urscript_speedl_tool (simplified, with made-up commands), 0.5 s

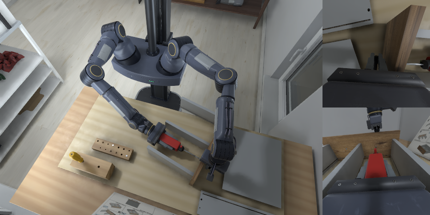R 44 908 322, 85 13 -52, -52 0 -85, 42. L 211 899 201, -2 100 -6, -84 2 54, 11. Base. Camera 988, -1 86 51, 100 2 0

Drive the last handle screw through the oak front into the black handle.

right: speedl(in_tool([0.000, -0.002, -0.002, -0.01, 0.00, 0.00]), a=5)
right: rq_move(181)
left: speedl(in_tool([0.000, -0.001, -0.001, 0.00, 0.00, 0.00]), a=5)
left: rq_move(255)
set_base([0.000, 0.000, 0.000])
